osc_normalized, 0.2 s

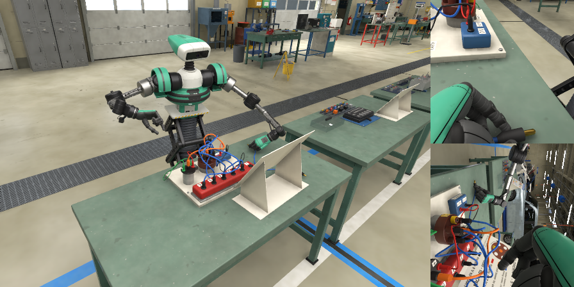R 504 -357 302, 66 40 -63, -42 90 12, 15, tips 15 26 124, 15 69 125, 6 43 74, -10 40 66, -21 39 59. L 412 298 13, -63 -17 -76, -25 97 -1, 3, tips 17 -33 124, 17 -57 126, 7 -44 67, -10 -41 59, -21 -39 53. Base. Camera 1724 -690 917, -77 41 -48, 45 89 4

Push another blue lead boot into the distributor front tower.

[0.000, 0.000, 0.000, 0.000, 0.000, 0.000, 0.68, 0.000, 0.000, 0.000, 0.000, 0.000, 0.000, 0.000, 0.000, 0.000, 0.000, 0.000, 0.000, 0.000, 0.000, 0.000, 0.001, 0.002, 0.052, 0.000, 0.000, 0.000, 1.00, 0.000, 0.000, 0.000, 0.000, 0.000, 0.000, 0.000, 0.000, -0.011, 0.001, -0.001, -0.009, -0.001, -0.007, -0.006, 0.000, 0.000, 0.000]
